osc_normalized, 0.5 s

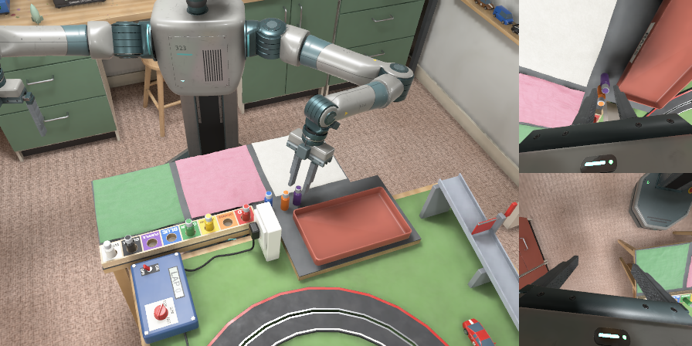R 449 -501 233, 0 0 -100, 0 100 0, 128. L 550 301 85, 19 -17 -97, 68 73 0, 38. Camera 1424 136 1130, -66 4 -75, 4 100 1

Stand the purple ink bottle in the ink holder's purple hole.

[0.000, 0.000, 0.000, 0.000, 0.000, 0.000, -1.00, 0.000, -0.003, -0.080, 0.000, 0.000, 0.000, 0.40]
